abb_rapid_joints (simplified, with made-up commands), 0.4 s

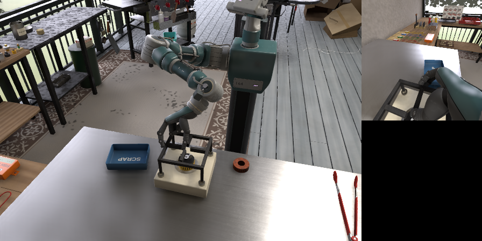R joints 116 35 -111 100 66 -98 162, 629 -160 131, 58 4 -82, 1 -100 -4, 55, tips 15 11 125, 23 80 125, 7 81 125, -10 43 56, -22 42 51. Torso joints 602. Base. Camera 1265 81 736, -76 -25 -60, -29 96 -3
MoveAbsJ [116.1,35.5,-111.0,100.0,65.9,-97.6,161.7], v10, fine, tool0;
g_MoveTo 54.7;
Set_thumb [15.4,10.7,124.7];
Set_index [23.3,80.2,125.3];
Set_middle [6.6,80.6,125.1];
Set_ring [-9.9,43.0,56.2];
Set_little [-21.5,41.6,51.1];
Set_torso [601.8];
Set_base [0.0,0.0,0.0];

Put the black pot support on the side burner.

MoveAbsJ [115.3,36.2,-110.8,100.6,65.5,-96.9,162.5], v20, fine, tool0;
g_MoveTo 39.8;
Set_thumb [22.8,52.0,113.5];
Set_index [21.7,59.3,121.6];
Set_middle [5.4,60.4,119.5];
Set_ring [-10.0,43.3,56.1];
Set_little [-20.8,40.8,51.7];
